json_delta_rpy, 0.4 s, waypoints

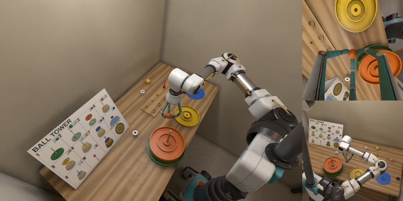R 480 -14 113, 1 0 -100, -74 67 -1, 30, tips 0 -20 199, 18 11 199, -20 11 199. Base. Camera 191 452 862, 45 -47 -76, -68 -73 5

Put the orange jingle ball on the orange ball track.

{"arm": {"position": {"x": -42.3, "y": 59.7, "z": 19.0}, "rotation": {"roll": 0.1, "pitch": 0.5, "yaw": 0.0}, "grip": 0.09, "thumb": {"thumb_x": 0.0, "thumb_y": 11.4, "thumb_z": -3.6}, "index": {"index_x": -14.6, "index_y": -8.3, "index_z": -5.0}, "middle": {"middle_x": 15.1, "middle_y": -9.6, "middle_z": -5.0}}, "base": {"forward": -0.1, "left": -0.2, "turn_left": 0.0}}
